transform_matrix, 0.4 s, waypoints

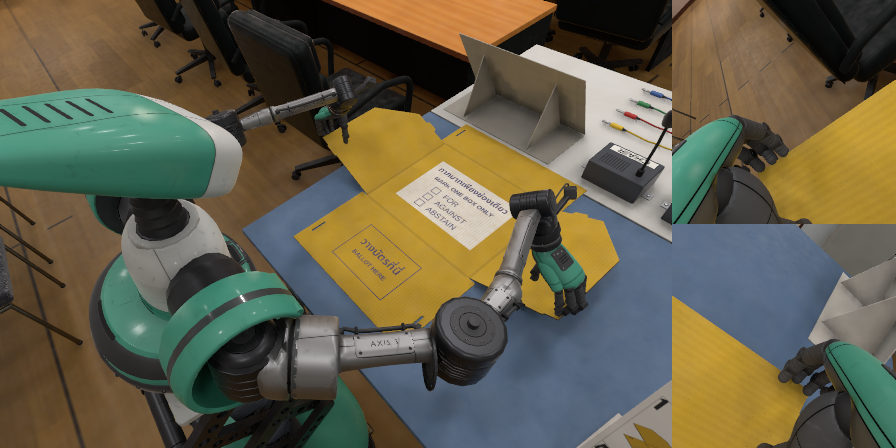R 616 -359 119, 0 6 -100, 0 -100 -6, 67, tips 15 8 125, 21 85 126, 4 95 126, -12 86 122, -28 88 109. L 605 383 116, 1 -6 -100, 1 -100 6, 64, tips 15 -8 125, 21 -87 125, 4 -88 126, -13 -86 122, -26 -84 111. Base. Camera 66 -498 909, 31 57 -76, 80 -59 -12
right matrix: 1.000 0.005 0.003 0.616 0.004 -0.998 0.064 -0.359 0.003 -0.064 -0.998 0.119; gripper: 0.067; thumb: 0.015 0.008 0.125; index: 0.021 0.085 0.126; middle: 0.004 0.095 0.126; ring: -0.012 0.086 0.122; little: -0.028 0.088 0.109
left matrix: 1.000 0.012 0.013 0.605 0.012 -0.998 -0.060 0.383 0.012 0.060 -0.998 0.116; gripper: 0.064; thumb: 0.015 -0.008 0.125; index: 0.021 -0.087 0.125; middle: 0.004 -0.088 0.126; ring: -0.013 -0.086 0.122; little: -0.026 -0.084 0.111
base: 0.000 0.000 0.000

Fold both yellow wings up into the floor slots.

right matrix: 1.000 0.008 0.000 0.617 0.008 -0.997 0.082 -0.306 0.000 -0.082 -0.997 0.176; gripper: 0.051; middle: 0.004 0.063 0.119; little: -0.027 0.088 0.110
left matrix: 1.000 0.011 0.010 0.607 0.012 -0.997 -0.072 0.332 0.009 0.072 -0.997 0.173; gripper: 0.048; thumb: 0.015 -0.009 0.125; index: 0.020 -0.076 0.124; middle: 0.004 -0.077 0.124; ring: -0.013 -0.083 0.121; little: -0.027 -0.088 0.110
